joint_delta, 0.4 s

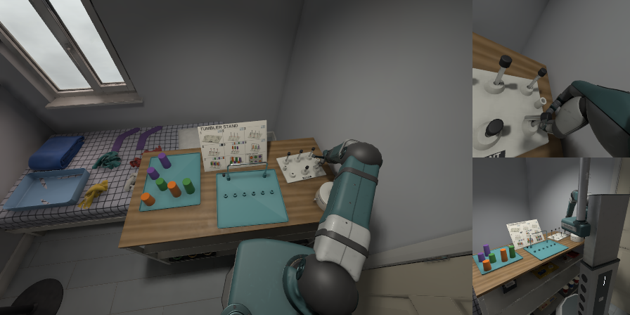R joints 19 73 70 0 0, 723 -206 94, 0 0 -100, 95 -32 0, 5, tips 16 32 124, 16 59 125, 7 44 63. Torso joints 815. Base. Camera 13 188 959, 60 12 -79, 20 -98 0

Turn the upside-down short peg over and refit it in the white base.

R501523478500499495t500509497i501491497m500500500 B500500500
